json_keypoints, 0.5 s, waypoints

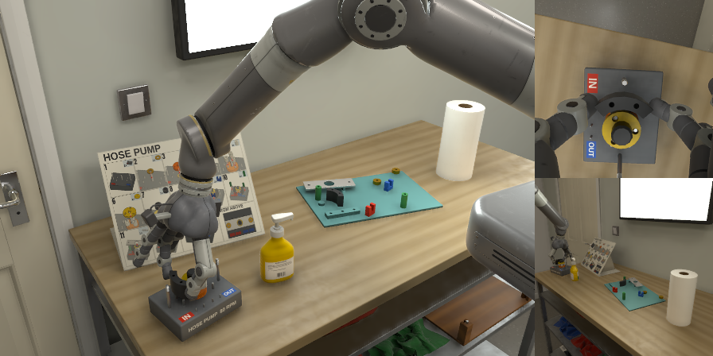R 459 537 927, -8 27 -96, 96 29 0, 56, tips 0 -41 176, 30 99 175, 0 39 178, -30 99 175. Base. Camera -307 716 1535, 80 -38 -46, -44 -90 -1
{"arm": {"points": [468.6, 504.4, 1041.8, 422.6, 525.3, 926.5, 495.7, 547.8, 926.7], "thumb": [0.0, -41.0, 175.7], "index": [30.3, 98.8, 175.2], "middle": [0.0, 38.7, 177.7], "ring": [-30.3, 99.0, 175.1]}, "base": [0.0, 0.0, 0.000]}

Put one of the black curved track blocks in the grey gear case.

{"arm": {"points": [468.7, 504.8, 1034.9, 428.8, 526.7, 919.7, 487.8, 545.3, 919.4], "thumb": [0.0, -16.7, 169.7], "index": [30.3, 98.6, 175.3], "middle": [0.0, 2.5, 166.6], "ring": [-30.3, 98.9, 175.2]}}
